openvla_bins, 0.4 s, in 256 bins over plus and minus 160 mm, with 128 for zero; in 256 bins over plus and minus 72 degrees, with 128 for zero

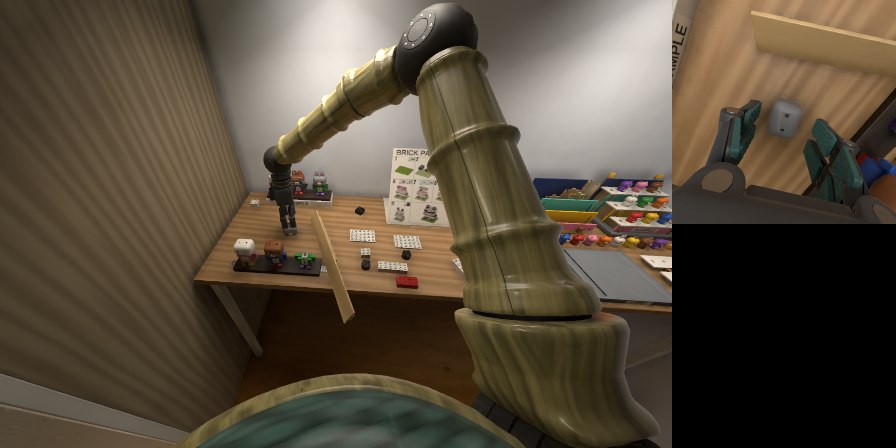R -178 -24 844, 0 75 66, 17 65 -74, 66. Base. Head -16 41. Camera 1377, 0 -75 -66

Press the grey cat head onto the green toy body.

127 152 148 128 129 129 151 128 128 128 128 128
